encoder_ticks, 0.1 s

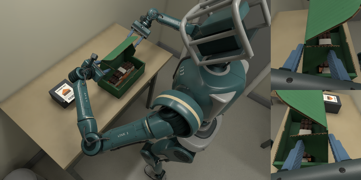R joints 49 45 -41 91 -69 70 -80, 510 -128 199, 8 87 -50, 93 12 34, 51. L joints 54 46 -49 95 -69 64 -74, 505 105 201, 9 -85 -51, -95 8 -31, 51. Torso joints 440. Base. Camera -5 572 973, 31 -48 -82, -80 -60 5
2609,2556,1585,3085,1258,2849,1139,51,2660,2574,1493,3125,1262,2776,1211,51,440,0,0,2048

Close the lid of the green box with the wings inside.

2532,2600,1610,3179,1229,2765,1073,50,2592,2620,1512,3219,1223,2688,1146,50,440,0,0,2048
